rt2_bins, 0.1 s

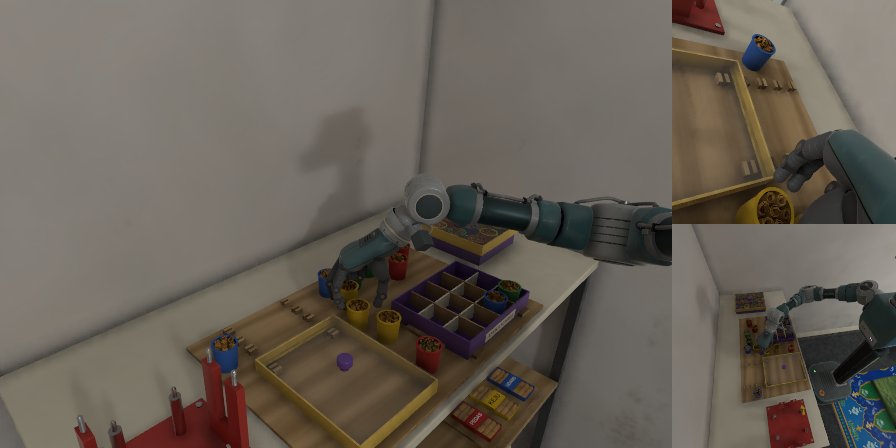R 617 -88 915, 0 0 -100, 71 70 0, 51, tips 15 14 125, 24 80 126, 6 80 126, -10 40 66, -21 39 60. Base. Camera 138 457 1412, 64 -64 -43, -70 -71 2

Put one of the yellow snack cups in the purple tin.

0 128 128 127 128 128 128 144 128 129 128 128 127 128 128 127 128 128 128 128 128 128 128 128 128 128
